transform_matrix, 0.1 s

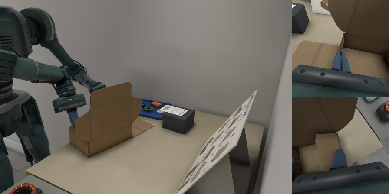R 424 -93 949, 41 -28 -87, -50 -87 5, 0. L 530 88 893, 74 -42 -53, -50 -87 0, 2. Base. Camera 896 -819 1408, -25 89 -37, 96 28 3
right matrix: 0.767 -0.495 0.409 0.424 -0.412 -0.868 -0.278 -0.093 0.493 0.045 -0.869 0.949; gripper: 0.000
left matrix: 0.461 -0.496 0.736 0.530 -0.264 -0.868 -0.420 0.088 0.847 0.000 -0.531 0.893; gripper: 0.002
base: 0.000 0.000 0.000

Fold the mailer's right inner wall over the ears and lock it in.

right matrix: 0.761 -0.488 0.427 0.425 -0.409 -0.872 -0.268 -0.093 0.503 0.030 -0.864 0.948; gripper: 0.040
left matrix: 0.467 -0.494 0.734 0.530 -0.266 -0.870 -0.416 0.086 0.844 -0.001 -0.537 0.891; gripper: 0.000
